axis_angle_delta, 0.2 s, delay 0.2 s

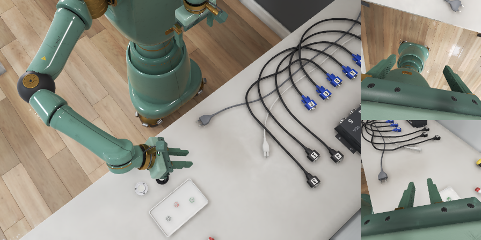R 616 -300 970, 43 69 -58, 90 -37 24, 29. L 346 -43 1074, 0 0 -100, 0 -100 0, 110. Camera 780 -424 1844, -29 20 -94, 63 78 -3

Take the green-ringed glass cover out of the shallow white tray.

right position: 7.0 -3.6 -4.2; rotation: 0.41 0.12 -0.90 27.6
left position: 0.0 0.0 0.0
